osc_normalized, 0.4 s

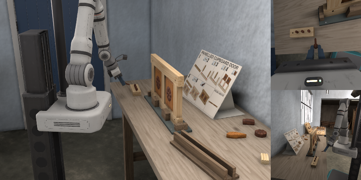R 198 377 105, 37 34 -87, 35 -91 -21, 13. Base. Camera 544 -1542 739, -13 93 -33, 99 13 -2

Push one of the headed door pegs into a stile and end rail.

[0.192, -0.110, -0.050, -0.194, -0.389, 0.060, 1.00, 0.000, 0.000, 0.000]
